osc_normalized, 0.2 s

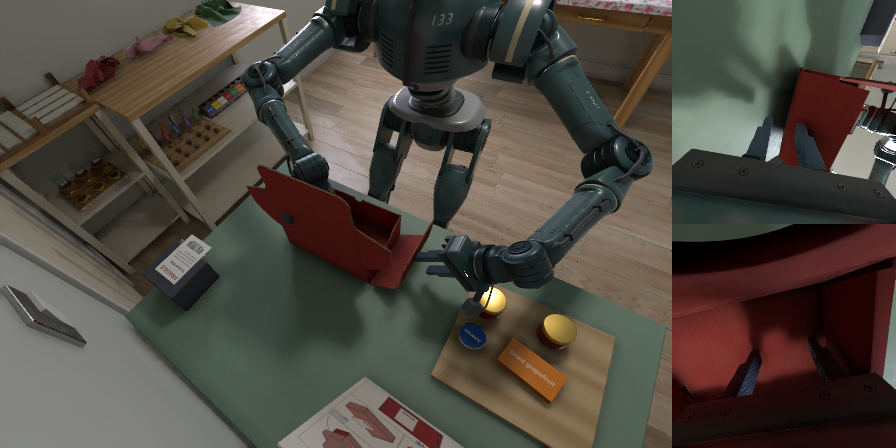R 506 -39 15, 1 0 -100, 2 -100 0, 66. L 502 231 64, 0 -76 -65, 0 -65 76, 31. Base. Camera 855 338 704, -43 -42 -80, -55 82 -14

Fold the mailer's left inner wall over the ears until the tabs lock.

[0.000, 0.000, 0.000, 0.000, 0.000, 0.000, -0.20, 0.002, -0.159, 0.060, -0.112, -0.002, -0.005, 0.22, 0.000, 0.000, 0.000]
